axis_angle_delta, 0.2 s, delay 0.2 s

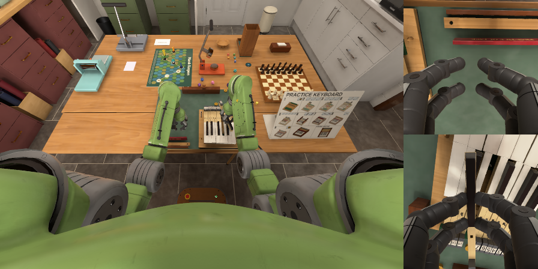R 524 -153 924, 4 1 -100, -29 96 0, 4, tips 18 -9 146, 18 11 146, -18 11 146, -18 -10 146. L 475 127 928, 1 1 -100, 1 100 1, 14, tips 19 15 147, 18 -15 147, -18 -15 146, -18 15 146. Base. Head 0 63. Camera 96 0 1570, 45 0 -89, 0 -100 0

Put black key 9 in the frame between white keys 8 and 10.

right position: -0.3 1.9 -1.3; rotation: 0.02 -0.01 -1.00 16.8; gripper: 0.0; thumb: 0.0 1.7 -0.9; index: 0.0 -2.4 -1.3; middle: 0.0 -2.4 -1.2; ring: 0.0 2.2 -1.1
left position: 0.0 0.0 0.0; gripper: 1.4; thumb: 0.0 0.0 0.0; index: 0.0 0.0 0.0; middle: 0.0 0.0 0.0; ring: 0.0 0.0 0.0
base: 0.0 0.0 0.0
head: 0.0 -0.2
